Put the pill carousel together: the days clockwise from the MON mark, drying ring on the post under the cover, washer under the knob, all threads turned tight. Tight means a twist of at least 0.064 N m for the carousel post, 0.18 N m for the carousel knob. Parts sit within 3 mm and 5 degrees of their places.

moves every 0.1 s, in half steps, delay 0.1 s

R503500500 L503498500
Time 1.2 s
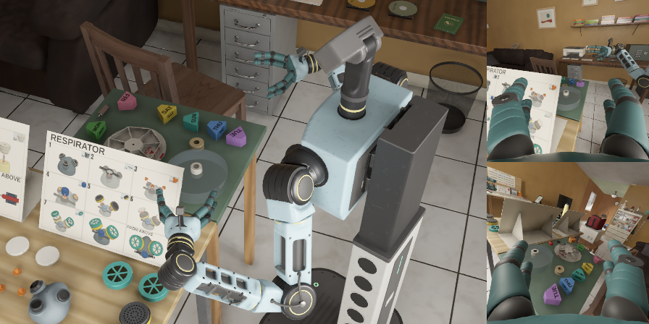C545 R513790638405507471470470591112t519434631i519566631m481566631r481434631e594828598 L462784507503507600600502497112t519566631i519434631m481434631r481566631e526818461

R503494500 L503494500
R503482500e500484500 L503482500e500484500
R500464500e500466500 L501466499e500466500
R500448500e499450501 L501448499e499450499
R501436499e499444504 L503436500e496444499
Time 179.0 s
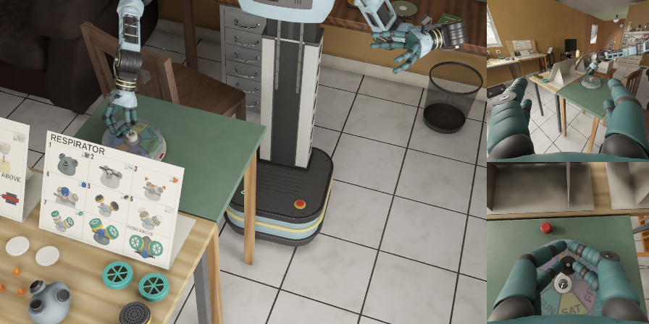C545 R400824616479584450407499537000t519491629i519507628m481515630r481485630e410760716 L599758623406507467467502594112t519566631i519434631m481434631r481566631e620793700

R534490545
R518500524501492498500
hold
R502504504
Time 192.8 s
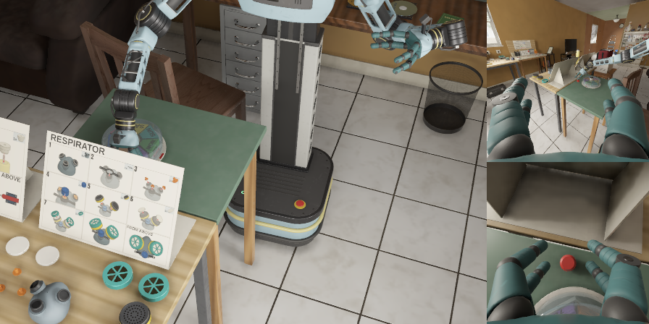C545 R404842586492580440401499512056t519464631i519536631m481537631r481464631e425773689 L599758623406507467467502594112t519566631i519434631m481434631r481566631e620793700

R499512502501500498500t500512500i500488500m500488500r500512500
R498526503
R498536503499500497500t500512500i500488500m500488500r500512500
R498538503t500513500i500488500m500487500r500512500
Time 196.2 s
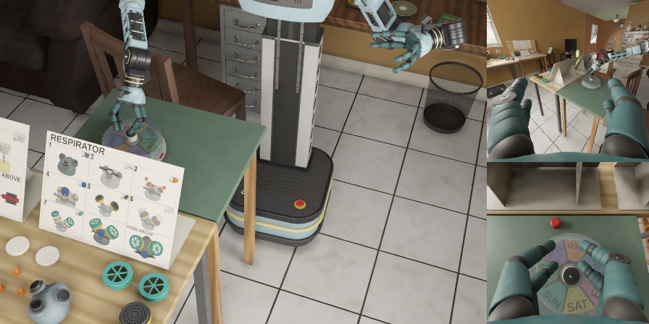C545 R405826615481580443406501533038t519472631i519526631m481526631r481474631e410759719 L599758624406507467467502594112t519566631i519434631m481434631r481566631e620792700

R499564352499470502500
R499564375499474502500
R499560408499482502500
R500544447498490503500
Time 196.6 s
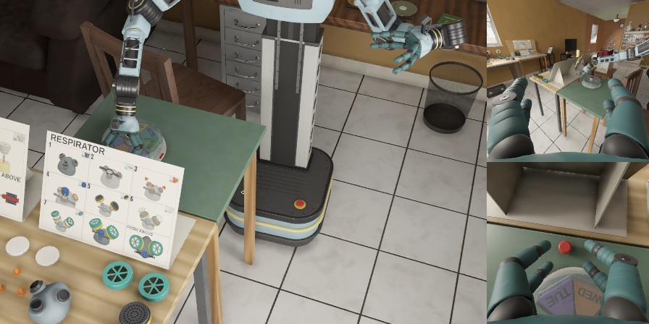C545 R404836592491580441401501517047t519468631i519532631m481532631r481468631e419770697 L599758623406507467467502594112t519566631i519434631m481434631r481566631e620793700

hold
hold
hold
R499500502500500500500
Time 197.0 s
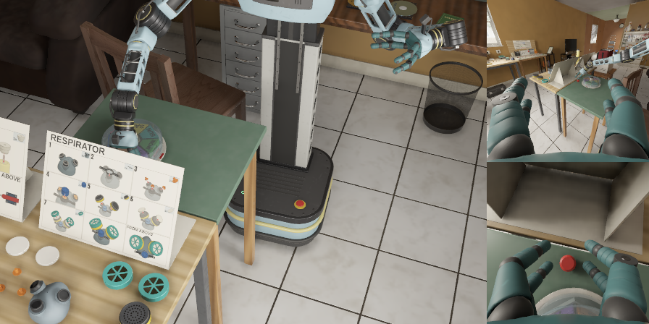C545 R404842585492580441401500512048t519468631i519532631m481532631r481468631e424773689 L599758623406507467467502594112t519566631i519434631m481434631r481566631e620793700

hold
hold
hold
hold
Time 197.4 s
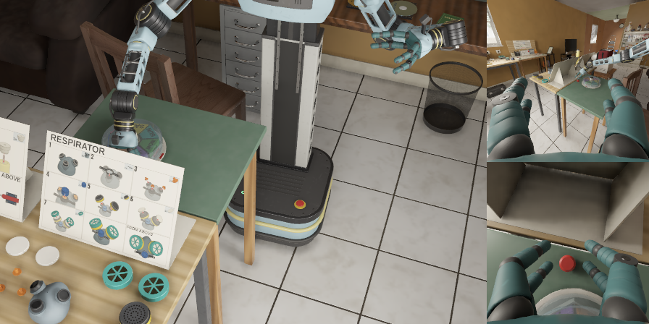C545 R404842585492580441401500512048t519468631i519532631m481532631r481468631e425773688 L599758623406507467467502594112t519566631i519434631m481434631r481566631e620793700

R501498503
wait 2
R501516498i500499500m500499500r500501500
R502534497t500504499i500494499m500494499r500507499
R503544495t500501500i500499500m500499500r500501500
R501542498t500505500i500493499m500493499r500507499
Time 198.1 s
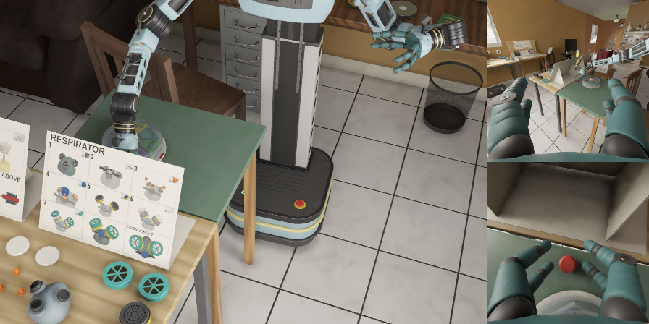C545 R404845585493580441401500512043t519470630i519529631m481529631r481471631e426773687 L599758623406507467467502594112t519566631i519434631m481434631r481566631e620793700

R500528500t500500501i500501500m500501500r500498500
hold
hold
Rt500499500
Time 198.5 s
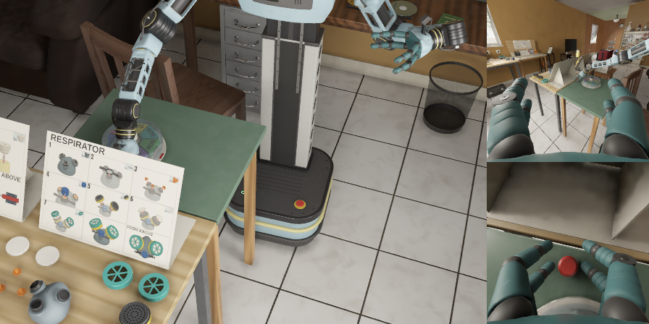C545 R404850584493580441401500512042t519471631i519529631m481529631r481471631e429775684 L599758623406507467467502594112t519566631i519434631m481434631r481566631e620793700

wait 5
R499498502
hold
hold
hold
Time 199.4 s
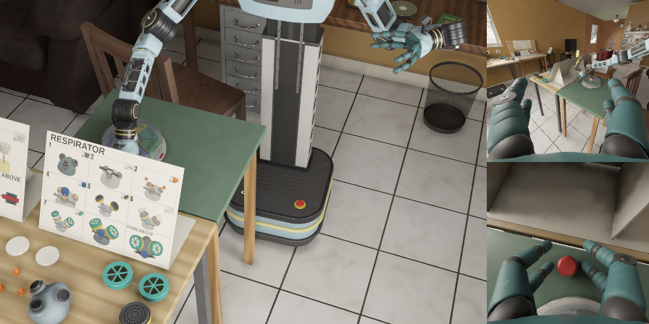C545 R404850584492580441401500512043t519470631i519530631m481530631r481470631e430775684 L599758623406507467467502594112t519566631i519434631m481434631r481566631e620793700

R501498503497500501500t500512500i500489501m500489501r500511501
hold
Rt500513500i500488500m500488500r500512500
Rt500506500i500494500m500498500r500503500
Rt500505500i500494500m500500499r500501499
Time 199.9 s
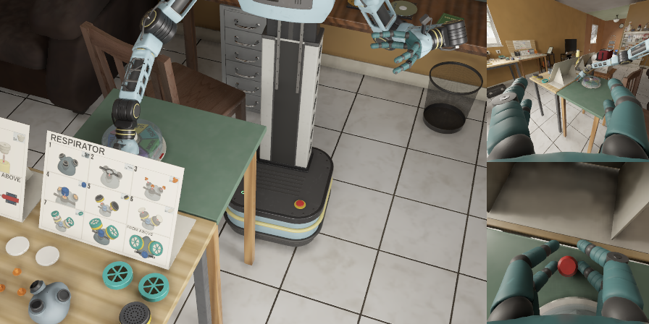C545 R404850584492579440401500512022t519482631i519520631m481522632r481478632e429775684 L599758623406507467467502594112t519566631i519434631m481434631r481566631e620793700

Rt500502499i500498499m500495498r500506498
Rt500504498i500493497m500488497r500511497
Rt500507497i500489495m500483495r500517495
Rt500508496i500487494m500480493r500520493
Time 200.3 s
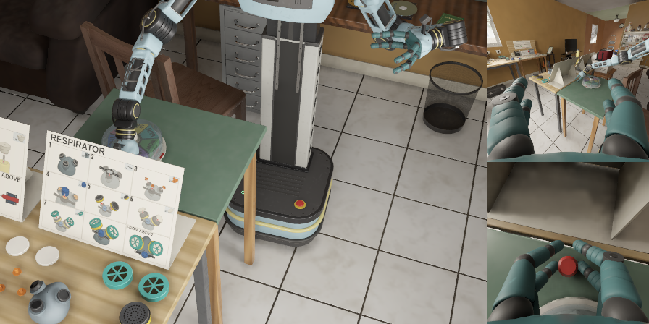C545 R404850584492579440401500512011t519487630i519514630m481522631r481478632e429775684 L599758623406507467467502594112t519566631i519434631m481434631r481566631e620793700

Ri500491496
Rt500503499i500495498
Rt500497502i500505502m500490497r500510497
Rt500495502i500507503m500493498r500507498
hold
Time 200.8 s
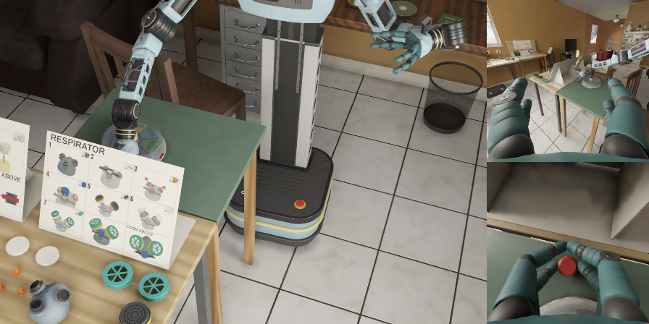C545 R404850584492579440401500512000t519492628i519506627m481521631r481479632e429775684 L599758623406507467467502594112t519566631i519434631m481434631r481566631e620793700

R501482503t500501499i500498499m500486496r500514496
R501452507t500507497i500490496m500480493r500520493
R501424526500504500500
R501406560500512500500i500494497m500481493e427464592
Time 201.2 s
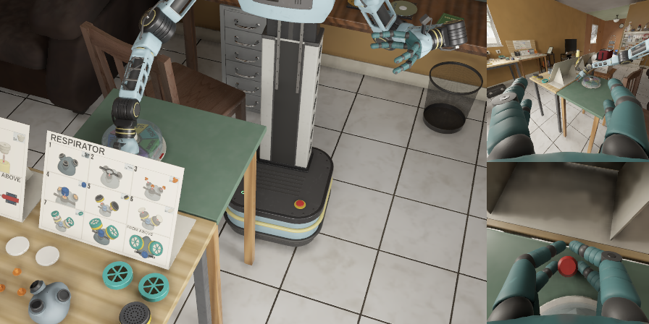C545 R404848584492580440401500512000t519492628i519508628m481521631r481479632e428775686 L599758623406507467467502594112t519566631i519434631m481434631r481566631e620793700

R503408596500518500500t500500501i500499500m500485495r500515495 L500498504
R506418623501522498500t500495502i500507503m500493498r500507498
R507430637501524498500
R508438640501526498500t500498500i500503501m500490497r500510497
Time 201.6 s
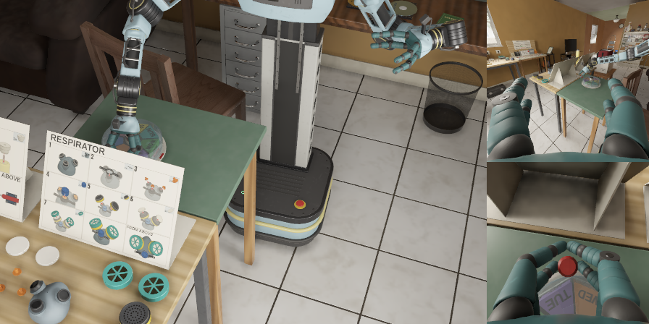C545 R404833596487579441402499521000t519491629i519507628m481521631r481479632e416769703 L599758623406507467467502594112t519566631i519434631m481434631r481566631e620792700

R510450629501524498500t500504499i500494498m500484495r500517495
R509464611501520498500t500507497i500490495m500481493r500520493
R506480579501514498500i500492496
R504492546
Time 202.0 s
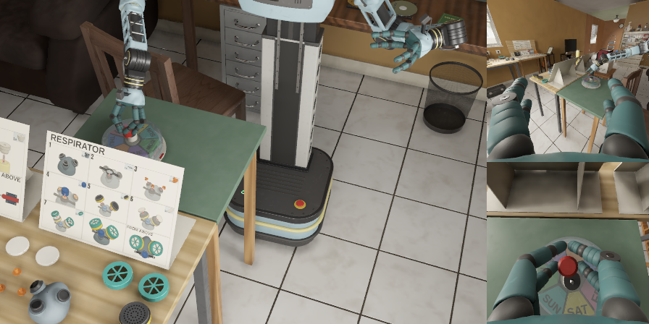C545 R405824618479579443406500534000t519492628i519506628m481521631r481479631e409757721 L599758624406507467467502594112t519566631i519434631m481434631r481566631e620792700

R503500520t500497502i500505502m500490497r500510497
R501504507t500495502i500507503m500493498r500507498
hold
R501502503t500501499i500498499m500487496r500513496
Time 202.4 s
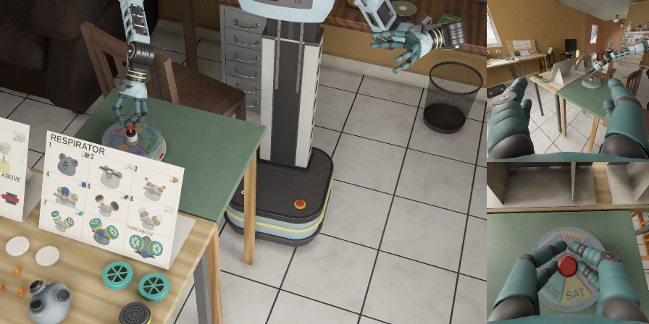C545 R405824623477580444407500537002t519491629i519509628m481521631r481479632e408752725 L599758623406507467467502594112t519566631i519434631m481434631r481566631e620792700

Rt500506497i500490495m500481493r500519493
Rr500520493
Ri500494497
Rt500500501i500500501m500485495r500515495
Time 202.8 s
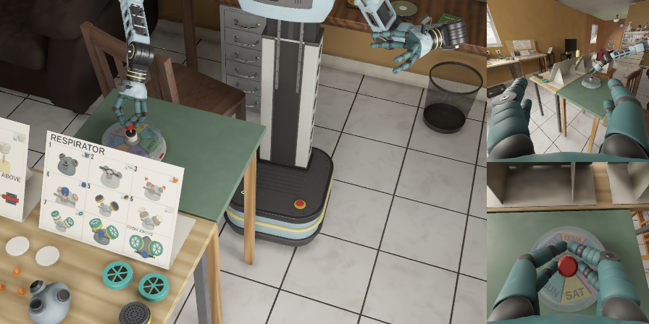C545 R405824623477580444407500537000t519493628i519506627m481521631r481479631e408752725 L599758623406507467467502594112t519566631i519434631m481434631r481566631e620792700

Rt500495502i500507503m500493498r500507498
hold
Rt500499500i500502500m500490497r500511497
R500502500t500505498i500494497m500483494r500517494
R500506500t500507497i500490496m500481493r500520493
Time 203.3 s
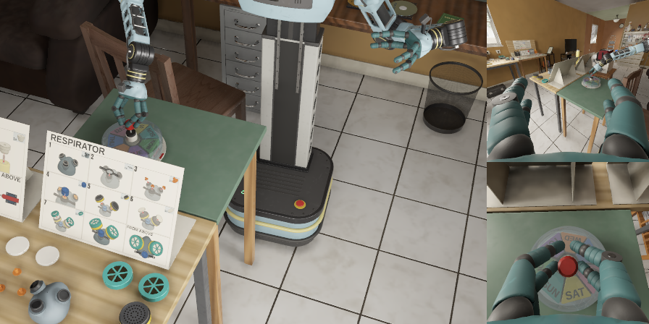C545 R405824623478580444407500537006t519489629i519511629m481521631r481479631e408752725 L599758623406507467467502594112t519566631i519434631m481434631r481566631e620792700

R500510500t500505498i500492497
R500512500i500495498
R500514500t500497502i500505502m500490498r500510498
R502514501t500495502i500507502m500493498r500507498
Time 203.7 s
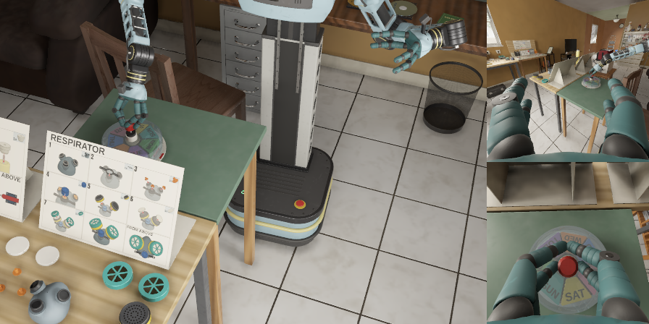C545 R405826623478580444407500537000t519493628i519505627m481521631r481479631e408754724 L599758623406507467467502594112t519566631i519434631m481434631r481566631e620792700

R501514503i500506502
R501512503t500501499i500498499m500486496r500514495
R501510503t500507497i500491496m500480493r500520493
R502504501
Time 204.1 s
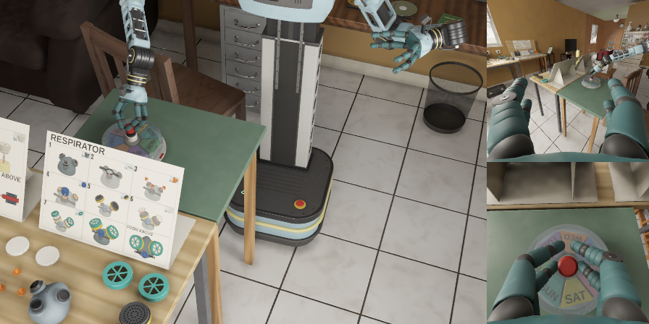C545 R405828623477580444407500537006t519489629i519511629m481521631r481479631e409755724 L599758623406507467467502594112t519566631i519434631m481434631r481566631e620792700

Rt500504499
Rt500500501i500499500m500485495r500515495
Rt500495502i500507503m500493498r500507498
hold
Rt500495501i500507502m500494498r500506498
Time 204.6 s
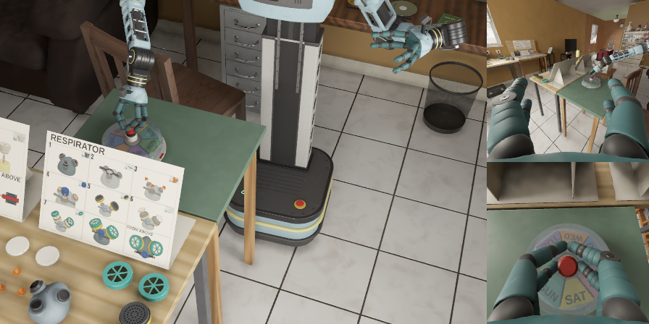C545 R405829623478580444407500537000t519492629i519507628m481521631r481479631e409756724 L599758623406507467467502594112t519566631i519434631m481434631r481566631e620792700

Rt500491501i500509502m500499499r500501499
Rt500486502i500514502m500505500r500496500
Rt500486501i500514501m500506500r500494500
Rm500506500r500494500
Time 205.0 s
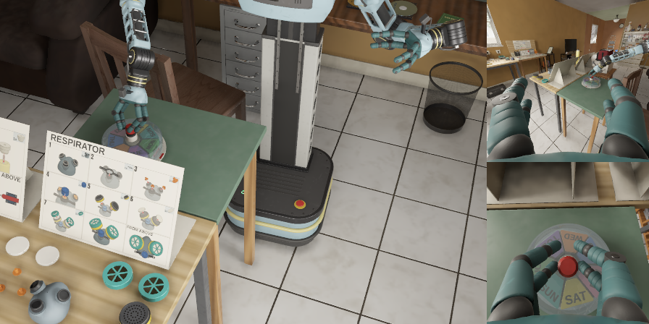C545 R405829623478580444407500537021t519481631i519518631m481523631r481477631e409756724 L599758623406507467467502594112t519566631i519434631m481434631r481566631e620792700

Ri500505500m500503500r500496500
hold
hold
R500500500510484499500
R499502497528452495500
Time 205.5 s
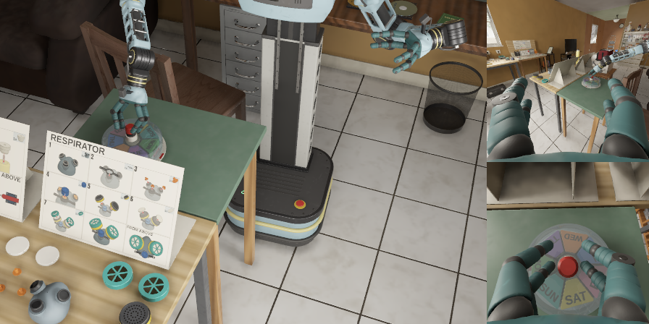C545 R405829623478580444407500537040t519472631i519528631m481528631r481472631e409756724 L599758623406507467467502594112t519566631i519434631m481434631r481566631e620792700

R502504492549420495500
R509504489562396496500
R519502488565378502500
R525500493559368510500
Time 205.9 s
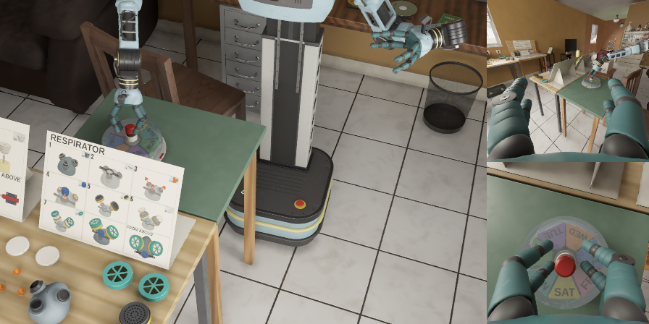C545 R405830622495591458400497504040t519472631i519528631m481528631r481471631e409757718 L599758624406507467467502594112t519566631i519434631m481434631r481566631e620792700

R527498501544360516500
R522498510528358516500e513504436
R518498517515356513500
R512500520508354509500
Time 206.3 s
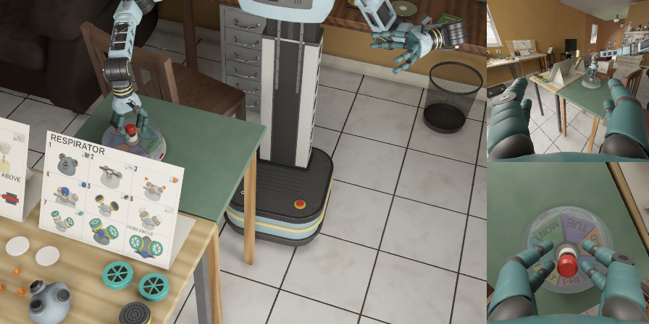C545 R409831622509599488425499434040t519472631i519528631m481528631r481471631e412761704 L599758623406507467467502594112t519566631i519434631m481434631r481566631e620792700

R506500522503354506500
R503500523502354505500
R500500521502354505500
R497500521499354506500
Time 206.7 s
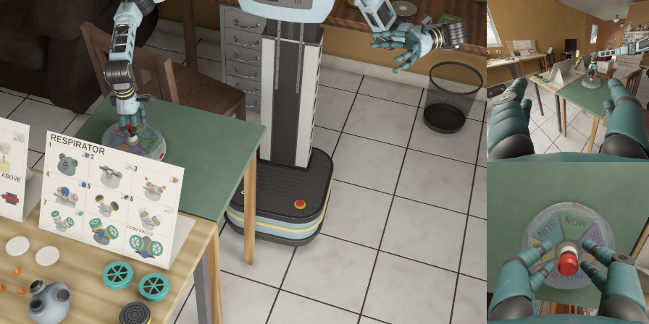C545 R411831626510600499497499400040t519472631i519528631m481528631r481471631e412760701 L599758623406507467467502594112t519566631i519434631m481434631r481566631e620793700

R491500520499354506500
R486498520497354505500e494486503
R484500516498352503500e493482505
R481498512496352502500
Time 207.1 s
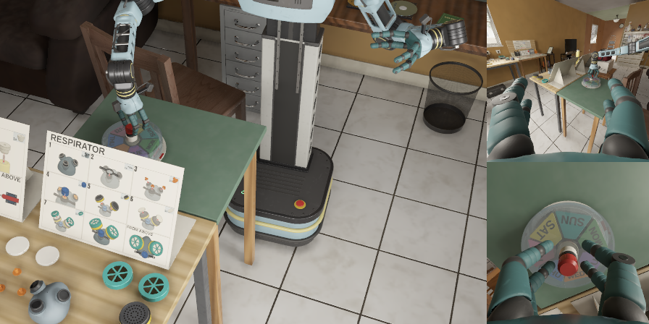C545 R410831629504600505571500430040t519472631i519528631m481528631r481471631e412759701 L599758623406507467467502594112t519566631i519434631m481434631r481566631e620793700

R480500507496354502500
R477498503496354500500
R478500499496354500500
R478500494497354498500
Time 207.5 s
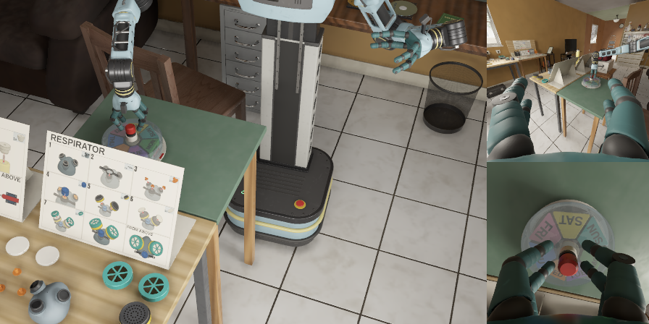C545 R406831630500600504600500504040t519472631i519528631m481528631r481471631e411757702 L599758623406507467467502594112t519566631i519434631m481434631r481566631e620793700

R483500490497358498500
R485500487495366497500
R491498488497392498500
R494498494498432499500
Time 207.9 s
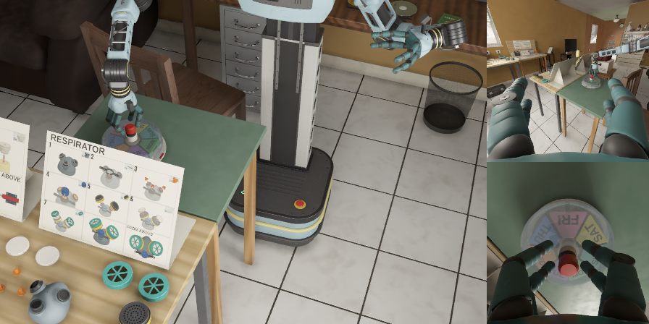C545 R403831629499600501566500575040t519472631i519528631m481528631r481471631e411756701 L599758623406507467467502594112t519566631i519434631m481434631r481566631e620793700

hold
hold
hold
hold
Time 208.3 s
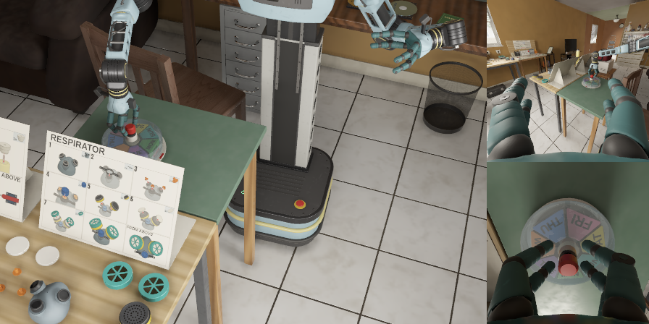C545 R402831628500600500541500591040t519472631i519528631m481528631r481471631e411756701 L599758623406507467467502594112t519566631i519434631m481434631r481566631e620793700

Rt500506500i500494500m500494500r500506500
R500498504498508499500t500512500i500488500m500488500r500512500
R504498509498548499500t500512500i500488500m500488500r500512500
R507498516498594499500t500503500i500497500m500497500r500503500
R515500518500630500500t500499499i500499499m500495498r500505498e496496516
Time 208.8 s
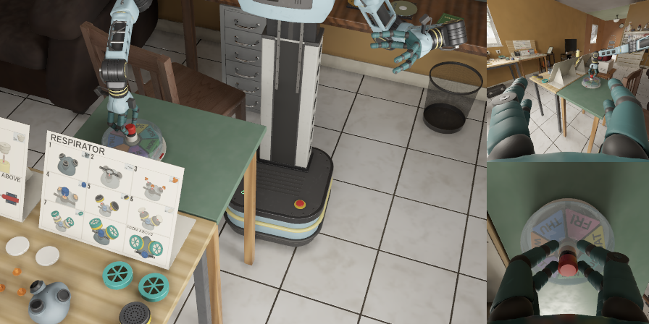C545 R402831628500600500547500588021t519482631i519519631m481522632r481478632e411756702 L599758623406507467467502594112t519566631i519434631m481434631r481566631e620793700

R518502517500646500500t500502498i500494497m500489495r500511495e497498514
R523502513500652500500t500506497i500489495m500483494r500516494e497498510
R526502508500654500500m500484494
R527500501498654499500
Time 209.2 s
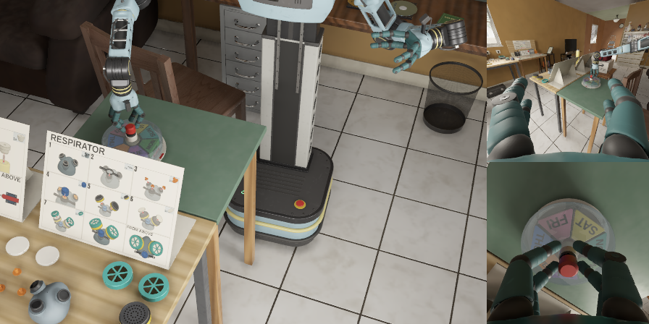C545 R405831630499600500595501532012t519485629i519513628m481522631r481479631e410756704 L599758623406507467467502594112t519566631i519434631m481434631r481566631e620792700

R525500496499654497500i500498499
R524500490499654497500
R520500486501654498500
R517500482500654500500
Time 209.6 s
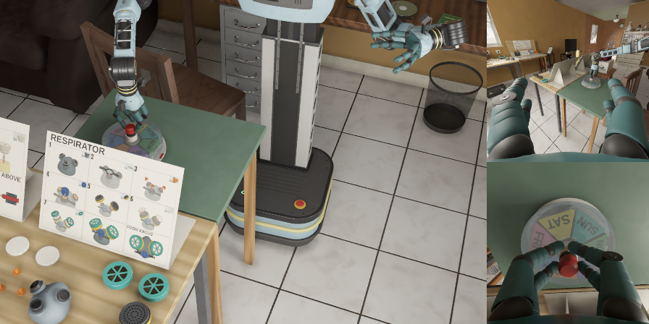C545 R409832630500600500586500449004t519487628i519508626m481521631r481479631e410757704 L599758623406507467467502594112t519566631i519434631m481434631r481566631e620793700

R512500479500652500500
R507500476498652499500e511512481
R502500476498652499500e510510478
R495500476498654499500
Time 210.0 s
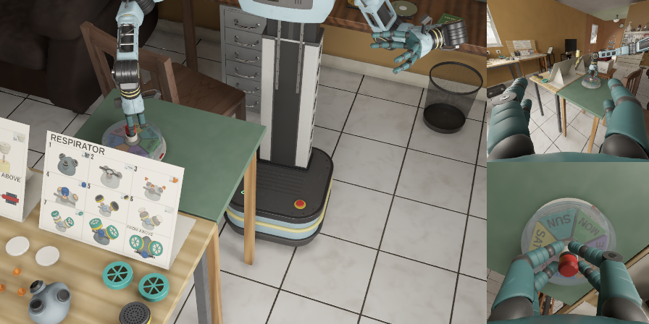C545 R411832627500600500518500402004t519488628i519508626m481521631r481479631e412760701 L599758623406507467467502594112t519566631i519434631m481434631r481566631e620793700

R489500478500654500500
R486500480500654500500
R482500483499652502500
R479500488499652502500
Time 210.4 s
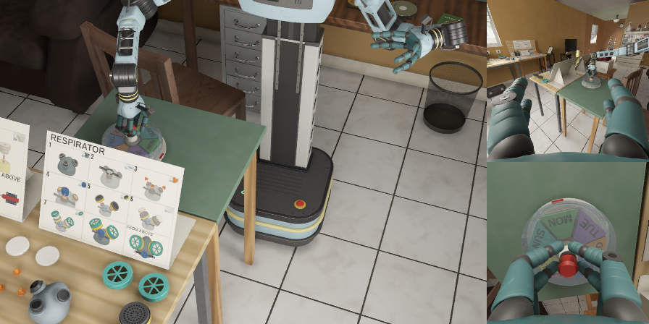C545 R410832623500600501437501423004t519488628i519508626m481521631r481479631e414762697 L599758623406507467467502594112t519566631i519434631m481434631r481566631e620793700

R476500493499652502500
R473500499497654501500e504506498
R473500503497654501500e502504501
R474500510499652502500e501502507
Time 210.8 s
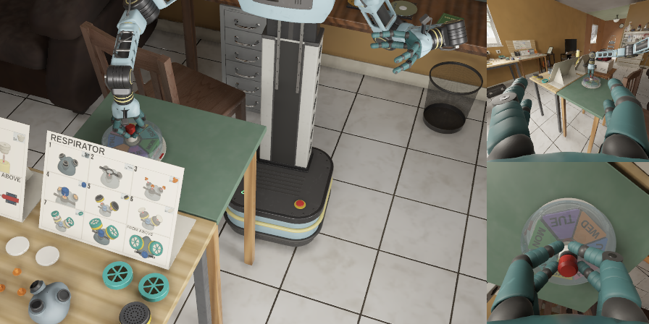C545 R407832621500600500400500497004t519488628i519508626m481521631r481479631e416764696 L599758623406507467467502594112t519566631i519434631m481434631r481566631e620793700

R478500515499652502500
R482500520500652500500
R485500522500646500500
R492500518500606500500
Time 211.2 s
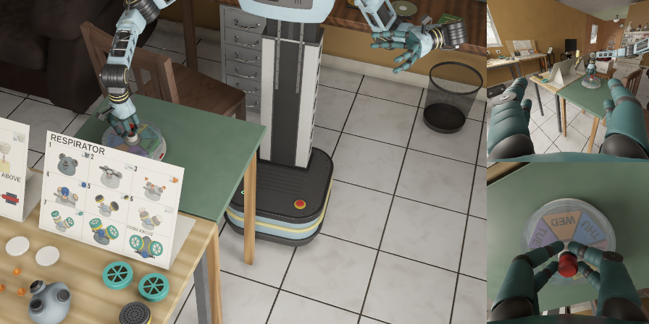C545 R403832622500600500432500574004t519488628i519508626m481521631r481479631e416765697 L599758623406507467467502594112t519566631i519434631m481434631r481566631e620792700

hold
hold
hold
hold
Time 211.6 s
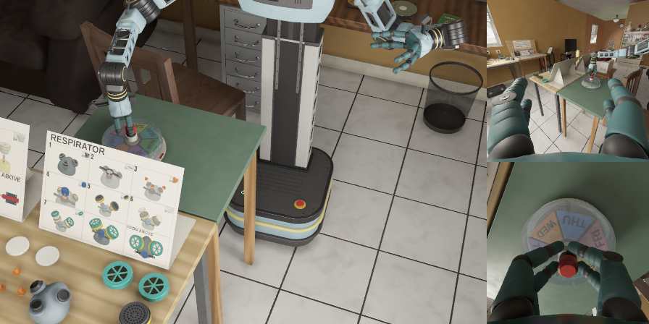C545 R402832624500600500472500596004t519488628i519508626m481521631r481479631e416766699 L599758623406507467467502594112t519566631i519434631m481434631r481566631e620792700

hold
R501500503500502500500
R501500503500504500500t500498501i500502501m500487496r500513496
R501500503500500500500t500493502i500509503m500495498r500505498
R505500496500458500500t500487503i500517505m500504500r500497500
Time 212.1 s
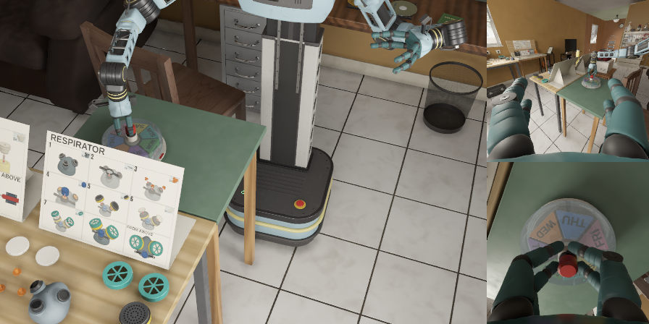C545 R402832624500600500473500596005t519487628i519508626m481521631r481479631e416766699 L599758623406507467467502594112t519566631i519434631m481434631r481566631e620792700

R509500489500410500500t500488502i500517504m500506500r500495500
R513498485499370502500m500507500r500495500
R516496484499352502500m500504500e498486483
R520496488499348502500r500499500
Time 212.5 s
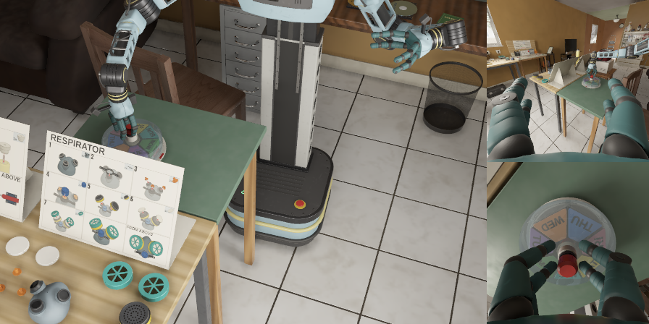C545 R403832623500600500440500580035t519474631i519525631m481526631r481474631e416766698 L599758623406507467467502594112t519566631i519434631m481434631r481566631e620792700

R523496492500346500500
R524498498500346500500
R526498503500346500500
R525498509500346500500
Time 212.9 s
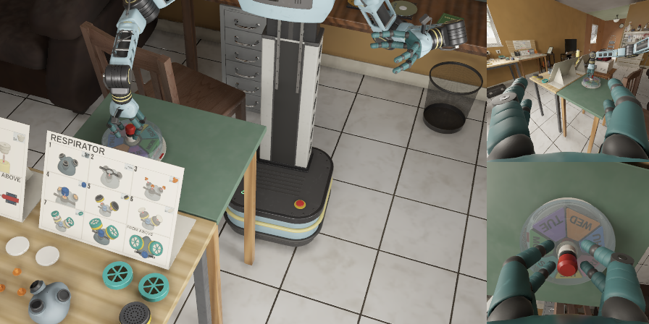C545 R406832621500600500400500507038t519473631i519527631m481528631r481473631e416764696 L599758623406507467467502594112t519566631i519434631m481434631r481566631e620792700

R523498513500346500500
R518498517500346500500
R513498521502346501500e487482515
R511498525502344501500
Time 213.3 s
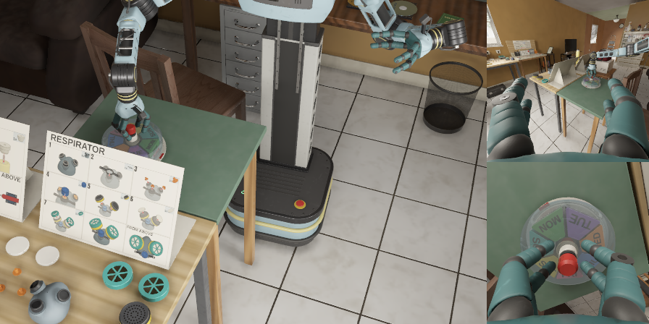C545 R410831623499600499430499428038t519473631i519527631m481528631r481473631e414763698 L599758623406507467467502594112t519566631i519434631m481434631r481566631e620792700

R506498526502344501500
R501500526503346499500
R495500525501346498500
R489500524501346498500
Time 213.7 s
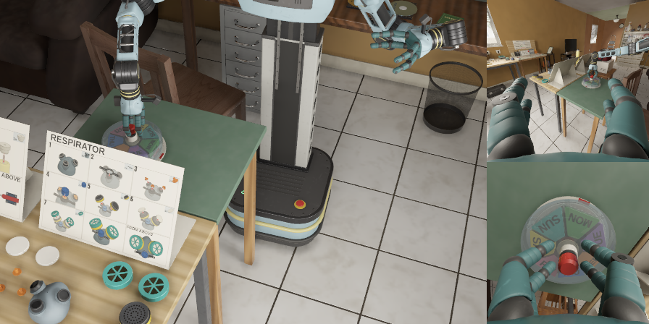C545 R411831626499600499510500400038t519473631i519527631m481528631r481473631e412760701 L599758623406507467467502594112t519566631i519434631m481434631r481566631e620792700

R485498522500346500500
R481498517502346501500
R479498513502346501500
R477500508502346501500e496486500
